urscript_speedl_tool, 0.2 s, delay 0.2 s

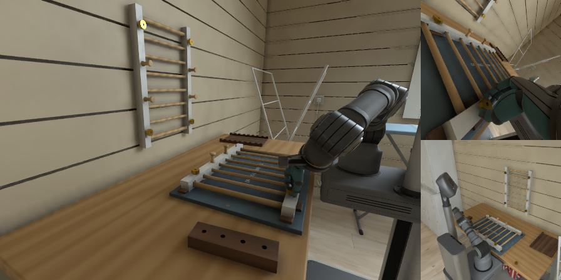R 210 247 475, 0 99 14, 9 -14 99, 19, tips 13 23 104, 21 55 106, 5 54 105. Base. Camera 309, 0 24 97, 100 0 0

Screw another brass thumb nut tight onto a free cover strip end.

speedl(in_tool([-0.006, 0.003, 0.001, 0.02, 0.05, -0.42]), a=5)
rq_move(179)
set_thumb([0.001, -0.012, 0.000])
set_index([-0.002, 0.012, 0.001])
set_middle([-0.001, 0.012, 0.003])
set_base([0.000, 0.000, 0.00])
